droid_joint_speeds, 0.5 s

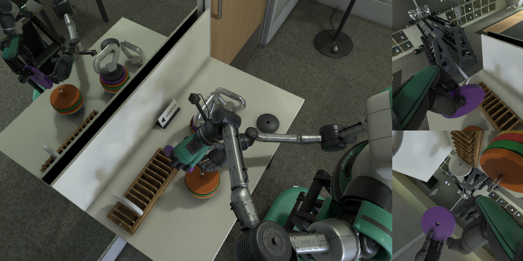R joints 26 -2 -34 82 107 -33 88, 522 179 248, 21 61 77, 30 70 -64, 49, tips 15 15 124, 21 79 125, 4 79 125, -12 80 121, -28 82 110. L joints 133 44 -116 101 71 -99 133, 564 268 358, 38 1 -92, -20 -98 -9, 7, tips 16 -34 124, 17 -57 125, 4 -56 125, -12 -55 121, -27 -55 109. Torso joints 275. Base. Camera 264 560 1240, 29 -39 -87, -84 -55 -4

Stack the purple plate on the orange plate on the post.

[0.00, -0.01, -0.07, 0.01, 0.11, 0.15, -0.08, 0.49, 0.000, 0.000, 0.000, 0.000, 0.000, 0.000, 0.000, 0.000, 0.000, 0.000, 0.000, 0.000, 0.000, 0.000, 0.000, 0.07, -0.16, 0.10, 0.26, 0.17, -0.17, 0.26, 1.00, -0.003, 0.000, 0.000, 0.000, 0.000, 0.000, 0.000, 0.000, 0.000, 0.000, 0.000, 0.000, 0.000, 0.000, 0.000, -0.001, 0.000, 0.000, 0.000]
